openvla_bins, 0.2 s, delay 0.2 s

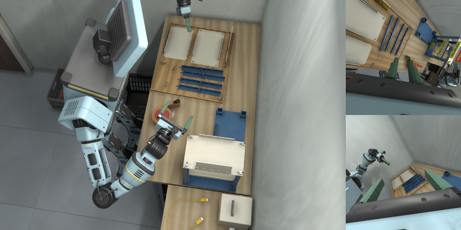R 29 -18 1625, 46 -76 46, 84 54 5, 110. L 83 -441 1875, 20 85 49, 2 49 -87, 26. Base. Camera 1778, -2 -46 -89

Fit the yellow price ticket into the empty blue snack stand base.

128 128 128 128 128 128 255 135 169 124 125 152 154 60 128 128 128
